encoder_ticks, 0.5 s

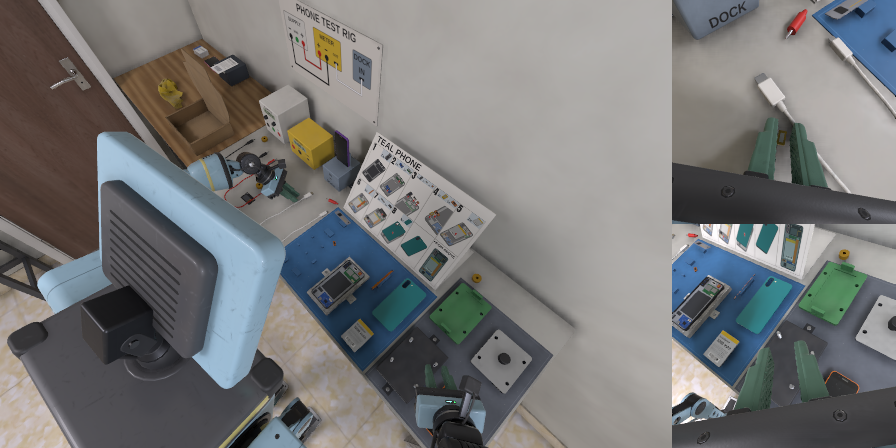R joints 89 111 -65 137 -75 43 -9, 369 -370 209, 58 40 -71, 57 -82 0, 22. L joints 87 54 -78 74 -69 52 -56, 608 313 14, 31 -56 -77, -88 -47 -1, 14. Torso joints 460. Base. Camera 191 -296 945, 38 37 -85, 64 -77 -5
3055,3306,1312,3611,1199,2543,1940,22,3034,2659,1160,2887,1265,2643,1410,14,460,0,0,2048

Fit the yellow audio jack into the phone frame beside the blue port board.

3055,3305,1313,3610,1198,2543,1942,22,3030,2660,1161,2888,1264,2638,1412,10,460,0,0,2048
